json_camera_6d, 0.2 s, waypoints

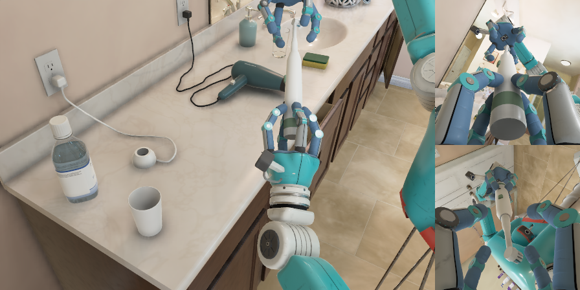R 132 -203 649, 0 97 -24, 93 9 34, 62, tips 0 -37 123, 37 0 123, 0 38 123, -38 0 123. L 123 -54 598, 9 -95 29, 18 -27 -94, 20, tips 0 15 122, 15 0 122, 0 -19 123, -18 0 123. Camera 691, -1 -77 -63
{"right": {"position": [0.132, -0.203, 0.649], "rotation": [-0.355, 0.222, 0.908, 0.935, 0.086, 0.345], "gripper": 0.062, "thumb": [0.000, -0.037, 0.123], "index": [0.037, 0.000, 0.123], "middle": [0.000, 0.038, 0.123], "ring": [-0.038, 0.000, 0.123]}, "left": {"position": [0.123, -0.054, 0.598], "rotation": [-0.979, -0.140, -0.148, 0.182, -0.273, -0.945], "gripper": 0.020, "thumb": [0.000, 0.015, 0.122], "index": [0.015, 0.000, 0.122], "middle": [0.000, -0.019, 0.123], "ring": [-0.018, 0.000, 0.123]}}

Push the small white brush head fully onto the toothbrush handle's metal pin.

{"right": {"position": [0.131, -0.204, 0.650], "rotation": [-0.356, 0.222, 0.908, 0.935, 0.087, 0.345], "gripper": 0.066, "thumb": [0.000, -0.039, 0.123], "index": [0.040, 0.000, 0.123], "middle": [0.000, 0.040, 0.123], "ring": [-0.040, 0.000, 0.123]}, "left": {"position": [0.123, -0.054, 0.598], "rotation": [-0.979, -0.140, -0.148, 0.182, -0.272, -0.945], "gripper": 0.005, "thumb": [0.000, -0.013, 0.101], "index": [-0.022, 0.000, 0.090], "middle": [0.000, 0.021, 0.089], "ring": [0.022, 0.000, 0.089]}}
